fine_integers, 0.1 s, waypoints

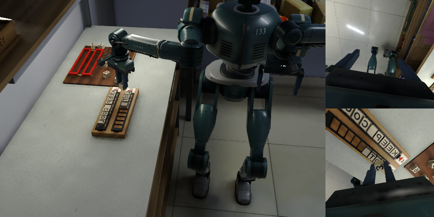R 264 -471 932, 1 -1 -100, -52 -85 1, 24. L 398 121 1069, 0 0 -100, 0 -100 0, 110. Base. Camera 1467 -58 1790, -77 -16 -62, -19 98 -1
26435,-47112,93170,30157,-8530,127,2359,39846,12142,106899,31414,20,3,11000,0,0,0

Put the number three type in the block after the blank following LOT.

31178,-46084,92660,31250,-2623,109,1159,39837,12135,106903,31408,20,2,11000,-29,4,-8
